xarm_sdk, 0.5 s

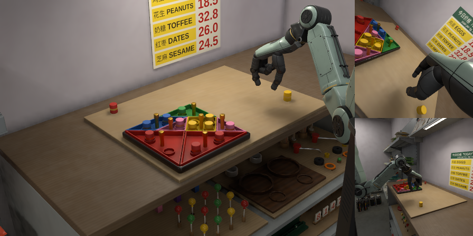R 503 189 110, 3 4 -100, 58 81 5, 21, tips 19 28 149, 20 84 150, 8 52 89, -14 48 79. Base. Camera -898 451 726, 89 2 -46, 0 -100 -4
arm.set_servo_cartesian([503.2, 189.4, 110.2, 177.0, -0.1, 144.5])
arm.set_gripper_position(153)
arm.move_thumb(19.4, 28.4, 148.7)
arm.move_index(19.7, 84.1, 150.3)
arm.move_middle(8.2, 52.4, 89.4)
arm.move_ring(-13.6, 48.1, 79.3)
base.move(0.0, 0.0, 0.0)

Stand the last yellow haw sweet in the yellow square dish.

arm.set_servo_cartesian([570.1, 104.5, 84.2, 177.3, 0.2, 136.9])
arm.move_thumb(19.5, 28.2, 148.7)
arm.move_index(20.3, 84.0, 149.6)
arm.move_middle(8.2, 52.4, 89.5)
arm.move_ring(-13.6, 48.1, 79.4)
